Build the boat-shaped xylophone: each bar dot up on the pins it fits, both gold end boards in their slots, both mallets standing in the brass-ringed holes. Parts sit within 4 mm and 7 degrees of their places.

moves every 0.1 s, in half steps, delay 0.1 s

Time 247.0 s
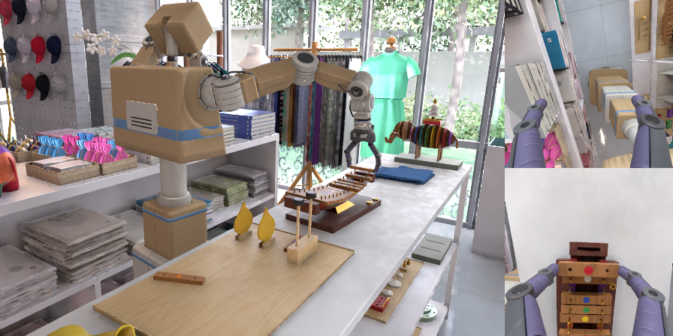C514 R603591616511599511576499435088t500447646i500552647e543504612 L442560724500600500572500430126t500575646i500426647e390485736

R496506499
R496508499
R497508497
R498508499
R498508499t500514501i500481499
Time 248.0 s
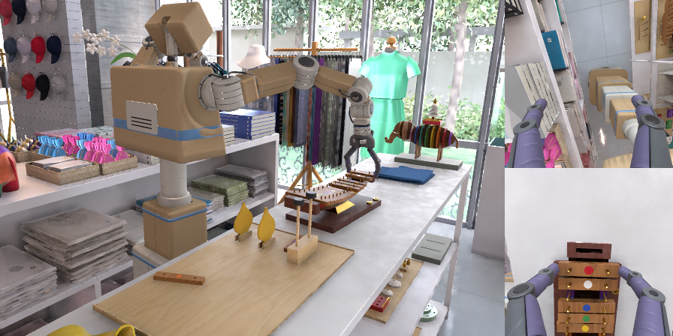C514 R603596616511599511576499435088t500447647i500552647e544507613 L442560724500600500572500430126t500575646i500426647e390485736

Rt500504500i500494500
Rt500499500i500501500
R497494500t500497500i500503500
R497480500t500495500i500505500
R496460499t500486499i500514500
R497438497497494500500t500489500i500512500
R498426499497488500500i500508500
R501438496493478499500t500499500
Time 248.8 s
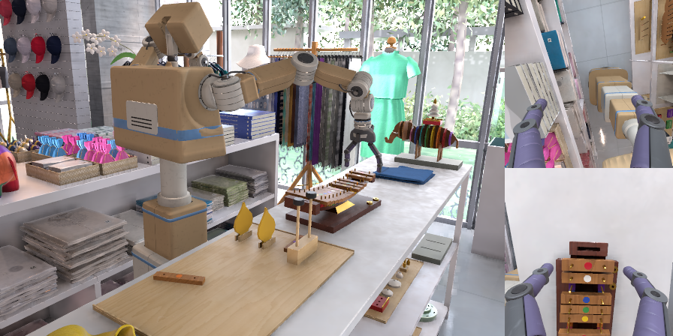C514 R603589616511599510577498436114t500434646i500564647e543503612 L442560724500600500572500430126t500575646i500426647e390485736

R502462494490470500500
R505476494487466500500
R505480494487464497500
R504482495488464495500
R503480497488464495500e498496499
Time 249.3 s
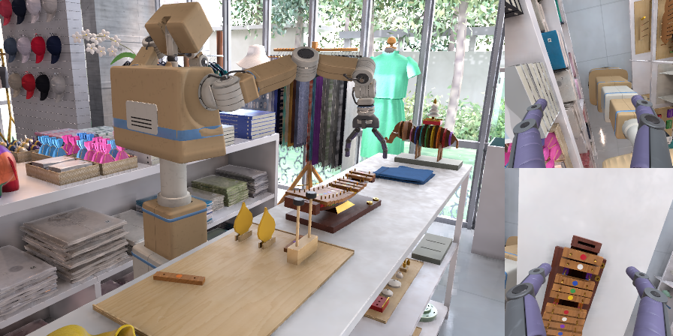C514 R605580615510599505589494455117t500433646i500567647e544501609 L442560724500600500572500430126t500575646i500426647e390485736

R501480496488464495500e497492500
R501480496489466494500e496498507
R502482494489466494500e494500511
R502482494489466494500e489496514
R502482494491468492500e489492514
